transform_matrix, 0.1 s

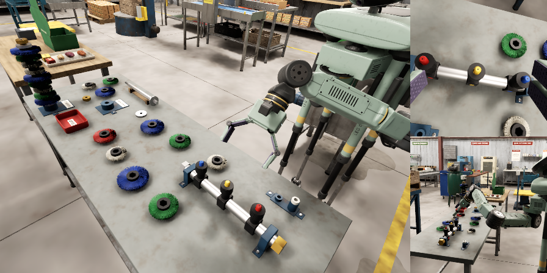R 792 127 218, 65 11 -75, 35 -92 16, 120. Base. Camera 1126 441 617, -44 -66 -61, -85 52 5
matrix: 0.677 0.352 0.646 0.792 0.370 -0.922 0.115 0.127 0.636 0.161 -0.754 0.218; gripper: 0.120
base: 0.000 0.000 0.000

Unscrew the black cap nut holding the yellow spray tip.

matrix: 0.720 0.252 0.647 0.804 0.229 -0.966 0.122 0.123 0.656 0.060 -0.753 0.216
